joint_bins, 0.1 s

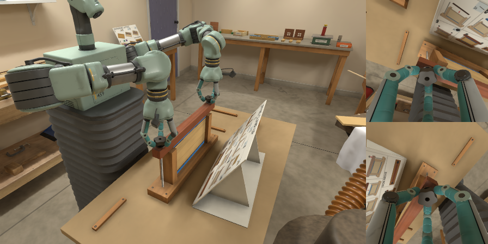R joints 111 33 -100 105 -107 106 36, 470 -136 236, 0 0 -100, -100 -2 0, 34, tips 0 -25 147, 24 11 147, -21 13 146. L joints 115 47 -105 107 -108 107 -13, 471 248 235, 0 0 -100, 81 -58 0, 33, tips 0 23 147, 19 -14 146, -25 -10 147. Torso joints 384. Base. Camera 837 -619 651, -44 75 -50, 86 50 0

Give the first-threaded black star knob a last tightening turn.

128 128 128 129 128 128 132 33 128 129 127 126 127 127 130 127 127 128 128 128 128 128 128 127 33 128 128 128 128 129 128 129 128 127 128 128 128 128
